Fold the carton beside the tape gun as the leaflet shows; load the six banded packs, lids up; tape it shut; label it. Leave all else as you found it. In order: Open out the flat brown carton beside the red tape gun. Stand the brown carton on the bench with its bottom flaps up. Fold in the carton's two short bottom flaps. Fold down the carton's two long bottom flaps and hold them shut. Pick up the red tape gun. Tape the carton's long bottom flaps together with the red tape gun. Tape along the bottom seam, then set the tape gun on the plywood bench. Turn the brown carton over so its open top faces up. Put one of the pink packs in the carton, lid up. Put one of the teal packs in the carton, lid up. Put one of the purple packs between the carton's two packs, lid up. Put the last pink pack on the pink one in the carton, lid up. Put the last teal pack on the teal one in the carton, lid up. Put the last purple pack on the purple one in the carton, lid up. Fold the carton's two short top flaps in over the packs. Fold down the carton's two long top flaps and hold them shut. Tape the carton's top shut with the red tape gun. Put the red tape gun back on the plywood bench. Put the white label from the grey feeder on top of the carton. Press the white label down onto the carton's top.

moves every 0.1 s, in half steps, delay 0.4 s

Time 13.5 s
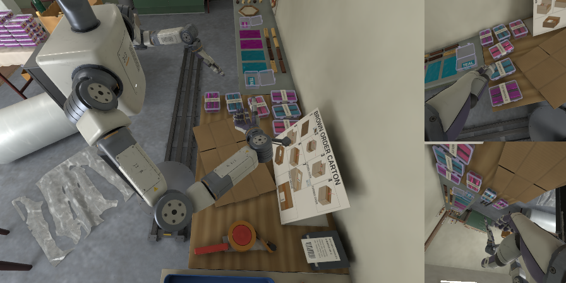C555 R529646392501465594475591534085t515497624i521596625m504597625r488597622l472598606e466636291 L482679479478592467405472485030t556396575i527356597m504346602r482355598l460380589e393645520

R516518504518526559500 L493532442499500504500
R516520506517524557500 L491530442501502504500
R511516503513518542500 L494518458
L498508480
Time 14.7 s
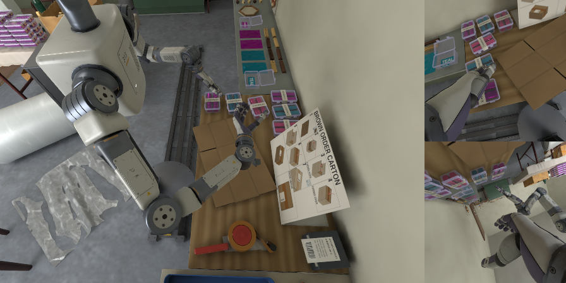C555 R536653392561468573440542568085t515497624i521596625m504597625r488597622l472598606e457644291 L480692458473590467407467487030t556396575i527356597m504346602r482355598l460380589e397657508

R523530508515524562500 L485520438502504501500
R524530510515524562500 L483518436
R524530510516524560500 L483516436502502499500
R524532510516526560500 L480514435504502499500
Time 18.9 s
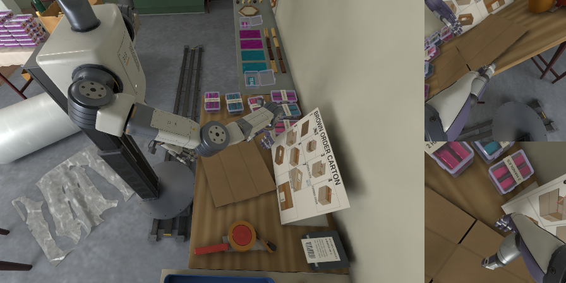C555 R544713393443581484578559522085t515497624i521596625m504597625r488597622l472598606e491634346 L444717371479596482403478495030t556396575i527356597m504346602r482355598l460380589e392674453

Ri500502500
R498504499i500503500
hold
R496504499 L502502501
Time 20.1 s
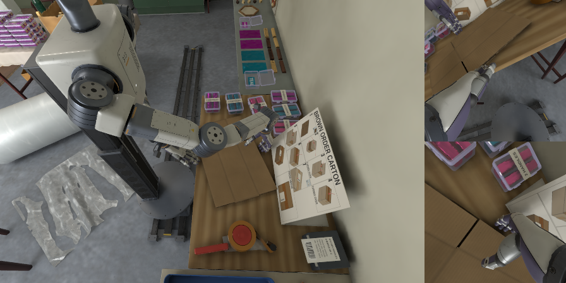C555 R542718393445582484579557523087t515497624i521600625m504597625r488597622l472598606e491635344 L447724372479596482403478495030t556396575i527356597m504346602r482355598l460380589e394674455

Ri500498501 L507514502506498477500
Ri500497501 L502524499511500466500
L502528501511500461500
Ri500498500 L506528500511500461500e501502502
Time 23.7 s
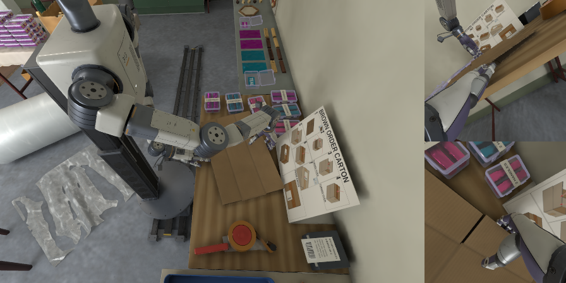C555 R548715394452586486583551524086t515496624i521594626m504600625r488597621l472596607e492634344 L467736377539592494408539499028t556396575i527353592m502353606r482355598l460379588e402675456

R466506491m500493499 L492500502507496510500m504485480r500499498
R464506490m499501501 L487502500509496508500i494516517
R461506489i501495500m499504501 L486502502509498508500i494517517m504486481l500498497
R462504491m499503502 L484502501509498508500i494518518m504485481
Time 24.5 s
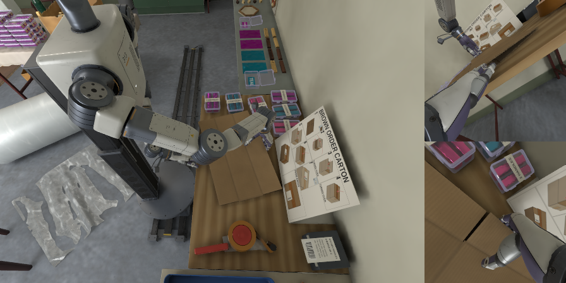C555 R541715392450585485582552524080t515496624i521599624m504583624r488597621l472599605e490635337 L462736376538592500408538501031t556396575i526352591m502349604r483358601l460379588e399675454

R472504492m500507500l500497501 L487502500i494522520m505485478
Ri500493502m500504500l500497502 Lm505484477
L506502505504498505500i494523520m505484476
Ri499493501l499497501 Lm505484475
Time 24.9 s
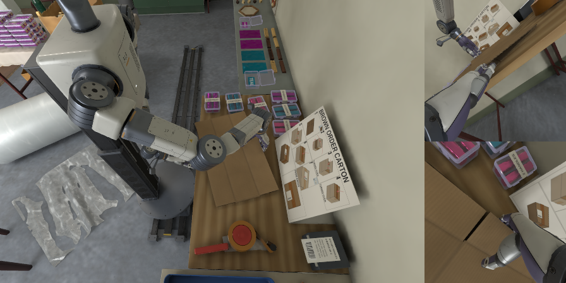C555 R537715391450585485582553524083t515496624i522598625m504591625r488597621l472600605e489636334 L458736376538593503407538502030t556396575i527353592m503350606r483358601l461379588e398675453

Rm500501500 Li494523520
R491506498l500495502 Li494523521m505481472
R491514498i500493502l500496502 Li494524521m505480471
R491522498 Li493525521
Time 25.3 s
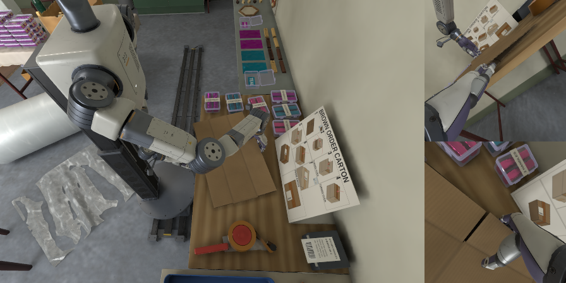C555 R536715390449585485582553523086t515496624i521598625m504596626r488597621l473598605e488637331 L456736375538592505407538503029t556396575i527353593m504352607r483358601l461379588e396675452

R491528497l500496502 Li493526522m505481471
R488532495i501496501 L507502504i493529524
Ri501498501l500498501 L504502505m504481470
Ri501499500l499499500 L501502504i493530526m504481470
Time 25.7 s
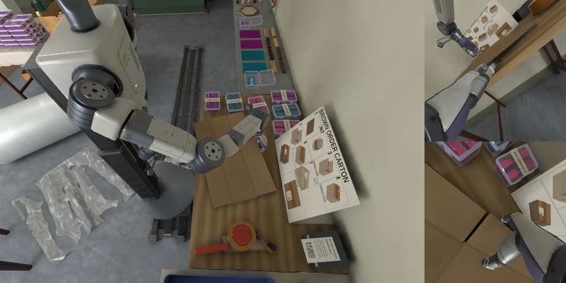C555 R536716391450585485582553524085t515496624i520595626m504597626r488597621l472597606e488637332 L456736376538592505407538503030t556396575i527353592m504350605r483358601l461379588e396675452

Ri501501500l499500500 Lr499497496
Ri502502500m500502500l499501499 Lm504480468
Ri502503500 Li493530525m503480468
Ri502504499m499503500 L503502503m503480467
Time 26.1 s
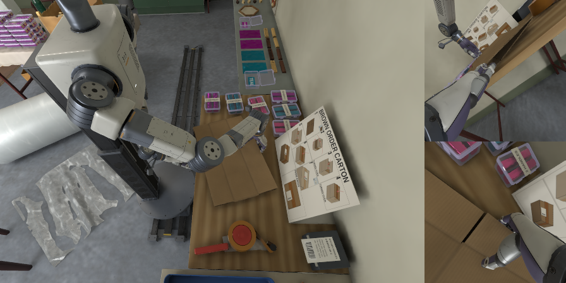C555 R536718391451586485582551524082t515496624i520592626m504595625r488597621l473595607e488638333 L456736376537593504407537503030t556396575i527352591m505351607r483358601l461379588e396674452

Ri502505499m499503500l499501499 Lm503480466
Rl499502499 L503502510504504505500
Ri502506500m499503501 L501502516504514505500i494530525m503480463
R488516495i502507500m499503501l498502499 L501502525504522505500m504481465e514502554
Rl498502499 L501502525503526503500i496530525m503481467e518500559
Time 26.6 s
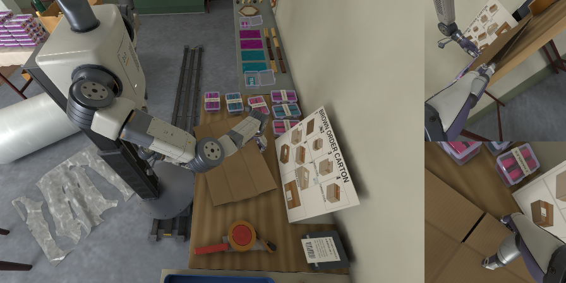C555 R536718391451586485582551524083t515496624i521592626m504596625r488597621l473596607e488638333 L456736375537593504407537503030t556396575i527352591m505350606r483358601l461379588e396674452

Ri502508499m499503501 L504500520503518503500i497528525m502482468e515500543
Ri502508498m499504500l498503499 L503502511i498528524m501482468
Ri501509498 Li502495497m499496490
Ri501509498 L500504500502500501500i503492494
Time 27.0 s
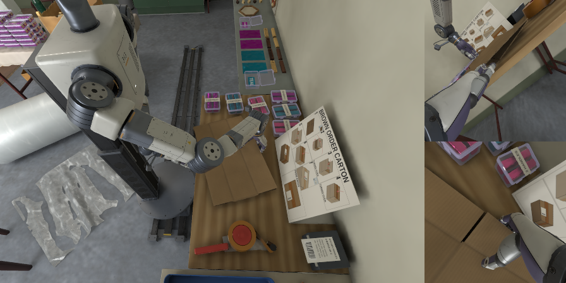C555 R536718391451586485582551524083t515496624i521593626m504596625r488597621l473596606e488638333 L455736378537593500408536515031t556396575i524352591m506348604r482358601l461379587e398675461

Li503491493m498500502
Ri501508498m500504500l501499500 Li503492493m498502505
Ri500508498 L502498501i502492492m498503506
Li501493493m498504507
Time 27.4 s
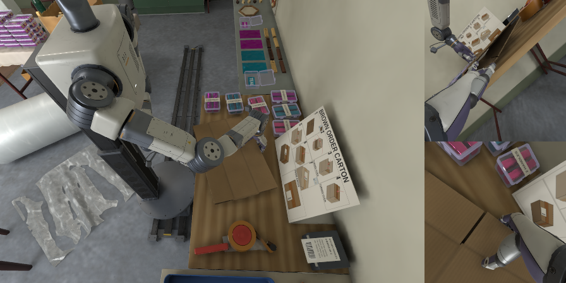C555 R536718391451586486583551524085t515496624i522596626m504597625r488597621l471599605e488638332 L455736380536593499408535518031t556396575i524368608m507332577r482358601l460379587e399675463

Lm497503505
Ri500509498
Ri499509498 Lm498502503
Lm500504506
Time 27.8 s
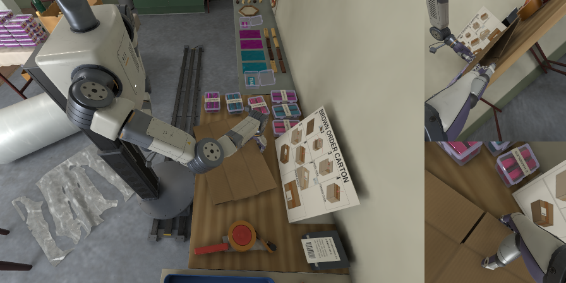C555 R536718391451586486583551524085t515496624i522596625m504597625r488597621l472597606e488638332 L455736380536593500408535519033t556396575i527359599m506337589r482358601l460379587e399675463

Rm500504500 L503500497500498500500m501505506
Ri499510498 L506500492498490501500m501504504l499497496
L509500487494484502500m501502503
L508500485492480502500l500498498
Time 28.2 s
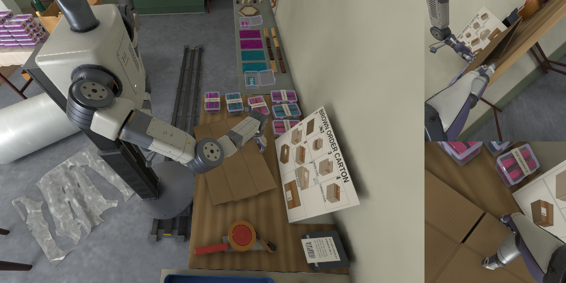C555 R536718391451586486582551524085t515496624i522596625m504597625r488597621l472597606e488638332 L455736380536593500408535519032t556396575i527357597m503342596r482358601l460378587e399675464

Rm501504500 L508498485494480502500l500499498
Ri498510498l500502499 L508498485494478502500m500500499l500498498
L511498486494480502500m500499498l500500499
Ri498511498 L518498490494484502500l500501501
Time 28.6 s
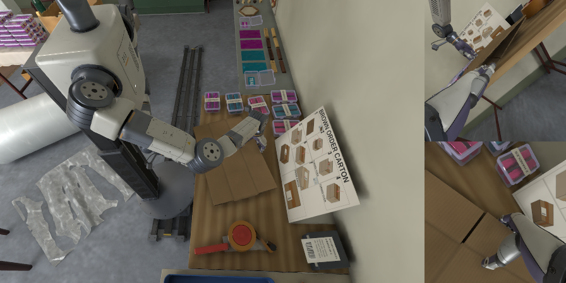C555 R536718391451586486582551524085t515496624i522596625m504597625r488597621l472597606e488638332 L456736378535594500407535511030t556396575i527357597m504346601r482358601l460377585e398675461

L524500497497490503500m500499498
Ri498511497 L531500505497494505500m500498497
L531500507498498507500
L523498506m500497497
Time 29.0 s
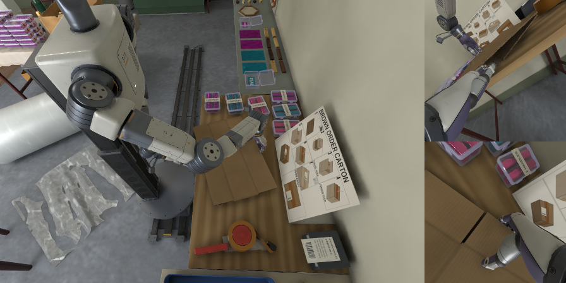C555 R535718391451586486582551524086t515496624i521596626m504598625r488597621l472598606e488638332 L457735376534594501406534497029t556396575i527357597m505348604r482358601l460376584e397675453

Rl500501499
Ri499512496m501502500
L504500499
Lm500498498
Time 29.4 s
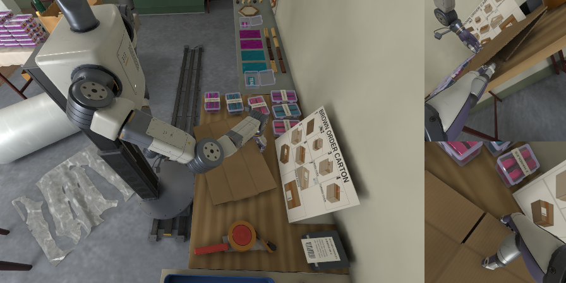C555 R535718391451586486582551524086t515496624i521596626m504598625r488597621l472598606e488638332 L462735376531595500405531493029t556396575i527357597m505348605r482358601l460378586e399675452

Rm500502501 L506502500506502498500
L509504503514506498500m500498498
Rm500501501 L519504507516506497500m499498497
Ri499512497 L530504510512504498500
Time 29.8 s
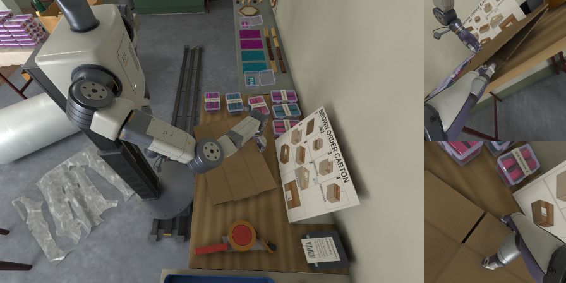C555 R535718391451586486582551525086t515496624i521596625m504598625r488597621l473598606e488638332 L463735377531595500405531493030t556396575i527357597m505347603r482358601l460377585e399675452

Rl499501499 L541504511504502501500m499499497
L543504510501500504500m500500499l500499499
Ri499510498 L532504509m500502501e523502506
L518502503m500501500
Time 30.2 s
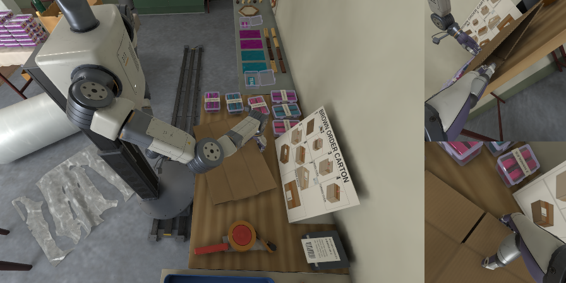C555 R536718391451586486582551525086t515496624i521598625m504597625r488597621l473598606e488638332 L465736378533594507406533499030t556396575i527357597m504345600r482358601l460378586e401675451

Ri500509498l499502499 L507500502m501501500r500497496
Rl498502499 Lm501502502
Lm501501501r500497495
Ri501509498m500501500l498502499 L502502499
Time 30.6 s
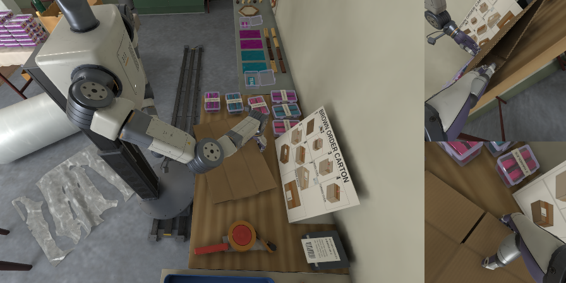C555 R536718391451586486583551525086t515496624i520598625m504597626r488597621l473598606e488638332 L471736380532594508405532499030t556396575i527356597m504346600r482358601l460377585e405675452

Ri501508498 Lm500500501r500497496
L515502502494500502500l500501500
L535502504489498503500
Ri501507499 L552502507485498505500m499501502r500498497
Rl499501499 L557500508485498505500
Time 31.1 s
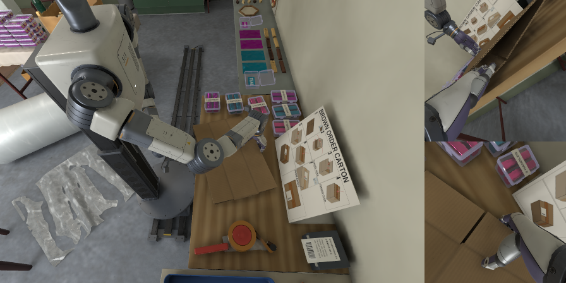C555 R536718391451586486583551525087t515496624i520598625m504597626r488597621l472599605e488638332 L471736380532595508405532499029t556396575i527356597m505348601r483357600l460377585e405675452

Rm499500500l499501499 L543502506487498506500r499498497l500500501
Ri502507498 L524502503m500500501r499498496
Ri502507498m500499499 Lr499498496
Rm500499500l499502498 Lm500500501r499498496
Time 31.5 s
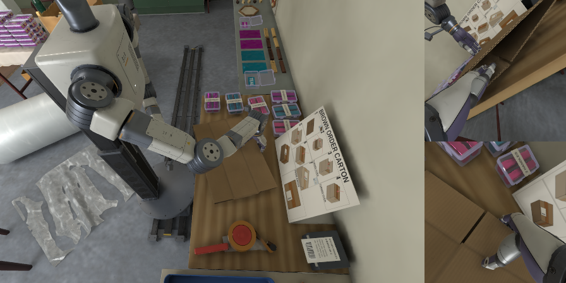C555 R535718391451586486583551524087t515496624i520598626m504598626r488597621l472599605e488638332 L478736380531595500405531495029t556396575i527356597m504347602r483357600l460378585e408675453

L505502503r499498496
R496516495497502509500i501506498 Lr499499496l500500499
R508508500494504514500 Lr499499495
R526494505495506518500l498503498 L504504501m500500499r499499496
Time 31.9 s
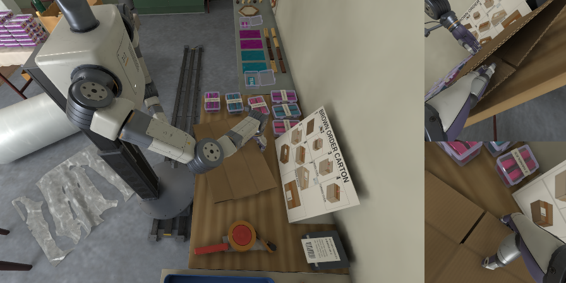C555 R536718391451586486583551524086t515496624i521598625m504597625r488597621l472599605e488638332 L481736380530595497405530494030t556396575i527356597m504346602r483356599l460378586e409675454

R545472505494504516500 L502508501500500506500m500501500r500500501l500499500
R555446502497502511500i500506499l500501500 L501512502498500509500m500500499r500499500l500500501
R548416492i499497501e529450512 L498510501497500511500m500501500r500500502l500500501
R531402478499502502500i499494502l501500500e524450474 L496506499498500513500m500500499r500501502
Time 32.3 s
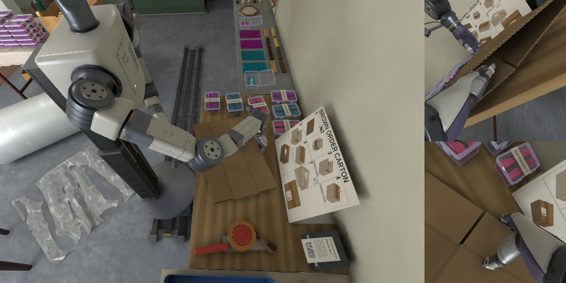C555 R537718391447583485580555522086t515496624i522597625m504596626r488597621l472598606e489637336 L481736380530595497405530494030t556396575i527356597m504346602r482355595l460378585e409675454

R520402463500508500500l500499500e520456448 L498500499496500516500m499502501
R512420457501516502500 L498496499498500520500m499501500l500500499
R507444446502528506500 L498496501496500522500m499503501l500499499
R499468440502540508500i500499500l500499501 L498494501497500524500m499501499l500500499
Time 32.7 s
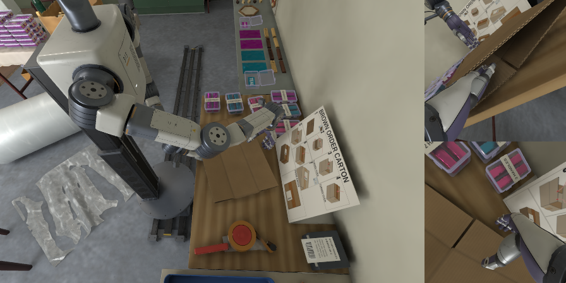C555 R545706391443580485578559521088t515496624i522601624m504597626r488597621l472599605e493632342 L481737380527596496404527493031t556396575i527356597m505345600r482354595l460377585e409675454

R493484433505548509500 L498494501494500523500m499501499r501503503
R490492432505552509500 L498494501494500523500m499502499
R489496430505552509500l500501500 L498494501494500523500m499503502r501504505
R488496431504552507500 L498494499496500522500m499503503
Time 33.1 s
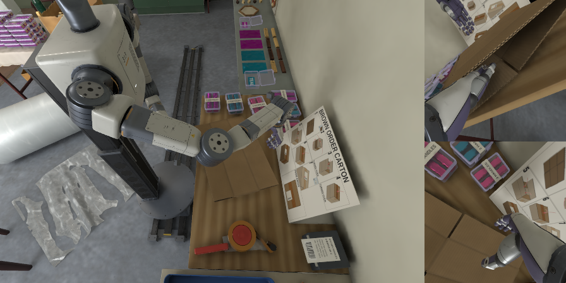C555 R547692382440580493579561511086t515496624i521597626m504597626r488597621l472597606e495625331 L480736380519598494402518493032t556396575i527356596m505343598r482353595l460376585e409675454

R488496431504552507500 Lm499504505
R488494431505554509500 Lm499504506r501506507
R488494431505554509500e468496436 L500506500i500502501m499504507r501507508
R486496431505554509500 Li500502502m499505507
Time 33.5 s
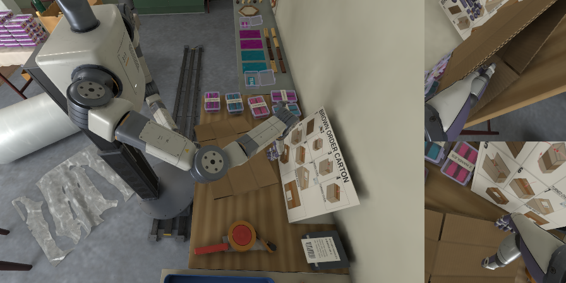C555 R545690369438576520574565483085t515496624i521597626m504597626r488597621l472597606e489626315 L479733380507599491401507492032t556396575i527356596m504344595r482352593l460377585e409675455

R486496431503552510500 Lm499505507r501508509
R486496431505552509500
R486494431505552509500 L498508501499502511500m500505507r501508509
R484496432505552509500 Li500499499
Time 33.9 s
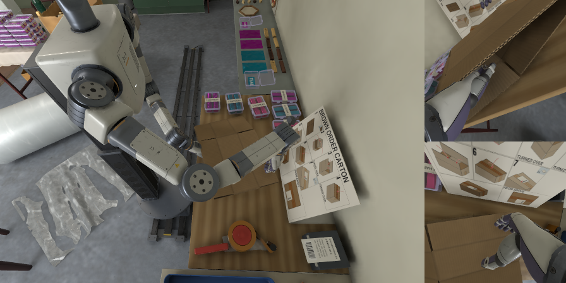C555 R542688356446572543560569461085t515496624i521597626m504597626r488597621l473596606e483626302 L480733380507599491400506492031t556396575i527357597m504344597r482353595l460377585e409675455

R484496432505552509500 Lm500506507r501508509
R482500434504550507500 Lm500506507r501509509
R475512437504544507500 Lm500506508
R464528442502534506500 Lm500506508
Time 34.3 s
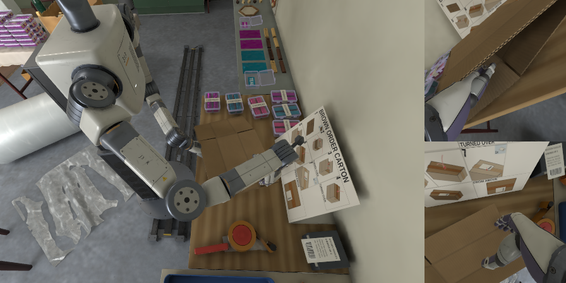C555 R539687344460568562539574445085t515496624i521597626m504597626r488597621l473596606e474626291 L480732380506599491400506493031t556396575i527357597m504344598r482354596l460377585e410675455

R450554450501520504500 Lm500507509
R447564462501508502500 L498512499499500511500r501508509
R464548477 Lm500506507
Lm500507508
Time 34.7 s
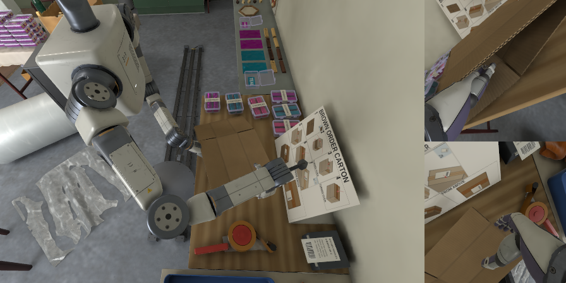C555 R535688332478565573518576438085t515496624i521597626m504597626r488597621l473596606e465625282 L480732380507599491400506493031t556396575i527356597m504344600r482355597l460377585e410675455

R502502499500500500500 Lm500507508r501508508
Lm500507507r501507507
R502502499
R501502489 L497512489r501507507
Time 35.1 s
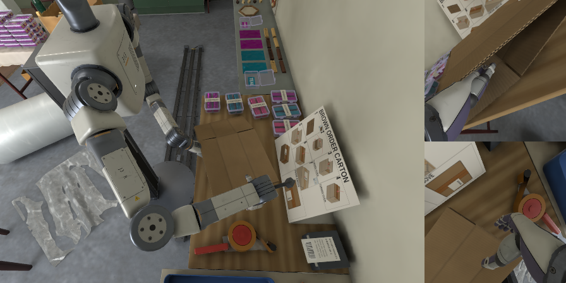C555 R528697327480564574516577438085t515496624i521597626m504597626r488597621l473596606e458625278 L480732380507599490401507492031t556396575i527356597m504345600r482355598l460377585e410675455

R501502475 L494512475m500509509
R501502460 L495512462e517498468
R501502456 L493512456m502509510e527496471
R501502468 L493512464m503510510e527498479
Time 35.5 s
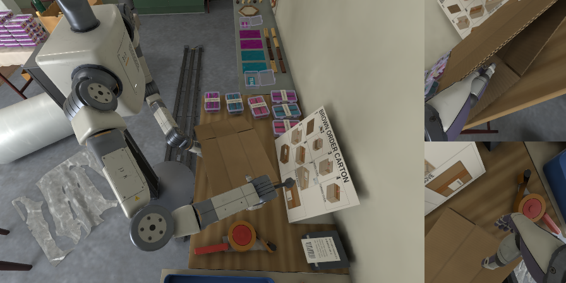C555 R528697327480564574516577438085t515496624i521597626m504597626r488597621l473596606e458625278 L480732380507599491401507492031t556396575i527356597m503345600r482355597l460377585e410675454

R502500485 Lm504510510r504507507
hold
Lm505510511r505507507
Lm505510511
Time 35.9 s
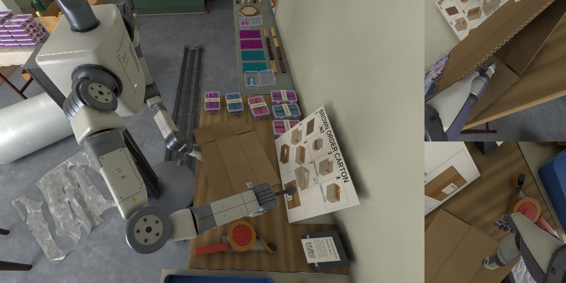C555 R528697320480564574516577438085t515496624i521597626m504597626r488597621l473596606e456624276 L480732373507599491401507491030t556396575i527356597m502345600r480355598l460377585e413675449

Lr504506506
Lr504506506
R503504497 Lm504511511
Lm505511511
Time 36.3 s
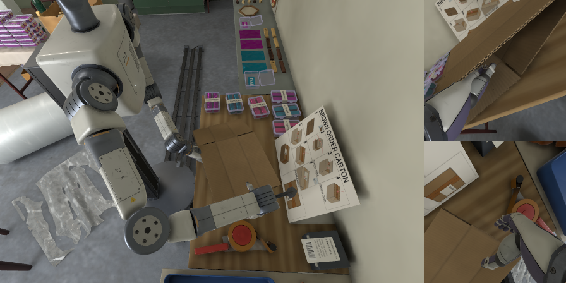C555 R528697320480564574516577438085t515496624i521597626m504597626r488597621l473596606e456624276 L480732373507599491401506491030t556396575i527356597m503346601r482356598l460377585e413675449

hold
Lm505511511
hold
Lm505512511r503505505
R506506505e507496502
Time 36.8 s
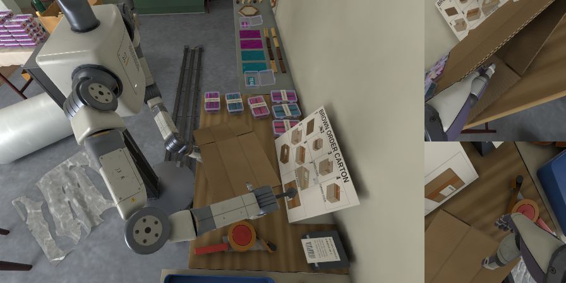C555 R528697319480564574516577438085t515496624i521597626m504597626r488597621l473596606e456624276 L480732373507599491401507491030t556396575i527356597m504346601r483356598l460377585e413675449

R515522521
R518534538499498498500
R510528555 Lm505512512
R499508559
R490486557
R486466552
R486444552 Lr502504505
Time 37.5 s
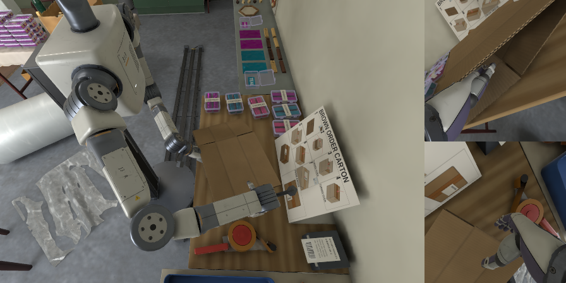C555 R530701324480564574517576438085t515496624i521597626m504597626r488597621l473596606e460627279 L480732373507599491401507491030t556396575i527356597m504346601r483356598l460377585e413675449

R486430558
R484428565
R481432575i500498500r500499501 L494516495498506509500m505513512r502504504
R479442582m501498500 L494522495501506504500m505513513r502503504e511498503
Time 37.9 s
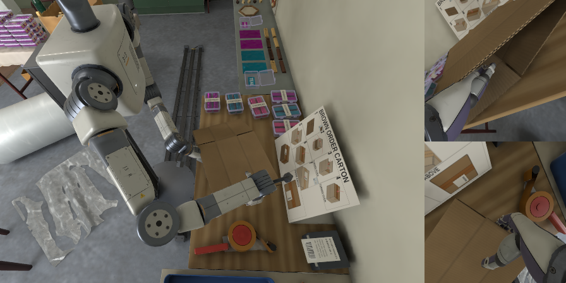C555 R528697335480565573517576437087t515496624i521598625m504597626r488598621l473596606e460626280 L480732373507599491401506491030t556396575i527356597m504346601r483356598l460377585e413675449

R478452586i500498500 L494528495504504499500e516498506
R478464592 L494530495503504495500r502503503e518498505
R476476595i499498501m500498500 L495530497503504495500e518500505
R477486599m500497500 L495530497503506495500e518498505
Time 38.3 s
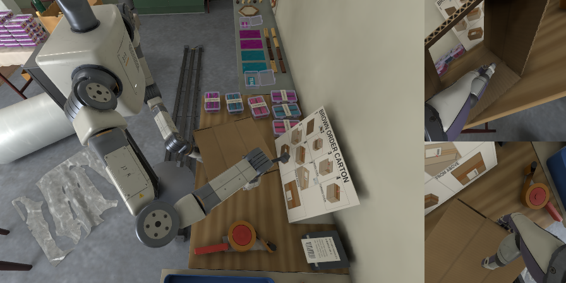C555 R525685346480565573517576437087t515496624i521598625m504598625r488598621l473596606e462625280 L480732373507599491401506491030t556396575i527356597m504346601r483356599l460377585e413675449

R476498599i500497501 L495532497505506494500r501502502e520498502
R476510599 L497532497505506494500e519498501
R474522595 L497532497503504495500e518498499
R476532589 L497532497503504495500r501502501e518498497
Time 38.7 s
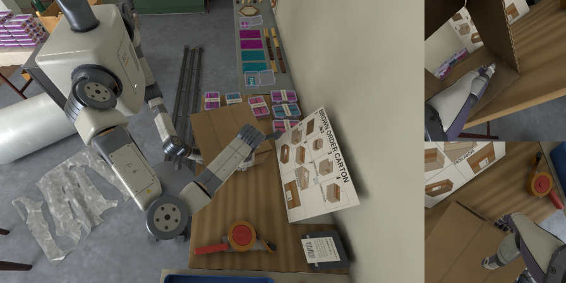C555 R520678363480565573517576437086t515496624i521597625m504598625r488597622l473596606e467626285 L480734373516598493402516490030t556396575i527356597m504346602r483356599l460377585e415675450

R479540582i500499500 L498530499503504497500r501502501e518496497
R483544570i500501499 Lm505513512r501502501
R491532540 L495520497r501502501
R504498486i500502500 Lr501501499
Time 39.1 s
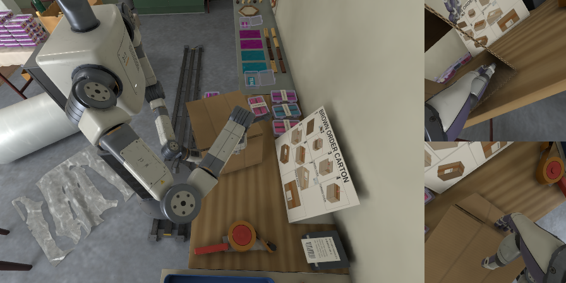C555 R515679384480565573517576437085t515496624i521595626m504597625r488597622l473597606e474634297 L481737373528596497404528491030t556396575i527356597m504347602r483356599l460377585e419674449

R520464434 Lm505513512r501500498
R529452402m500501500e481452430 L494516495498504509500r501500498
R530460393 Lr500501499
R530476391 Li500501501r500503502
